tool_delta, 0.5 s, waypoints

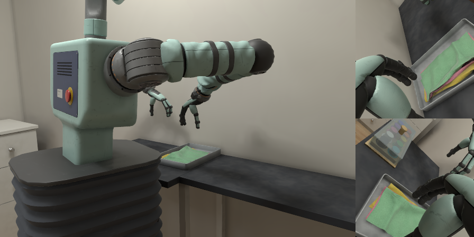R 42 250 1230, 0 100 1, -64 0 77, 70, tips 12 -2 105, 18 80 105, 4 80 105. L -84 248 1458, 5 100 7, -90 2 43, 70, tips 12 2 104, 17 -80 105, 3 -81 105. Base. Camera 429, 0 18 98, 100 2 0

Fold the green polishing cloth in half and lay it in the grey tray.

R504432490501501516499t500500500i500500500m500500500 L516536484498506487499t500500500i500500500m500500500 B500500500
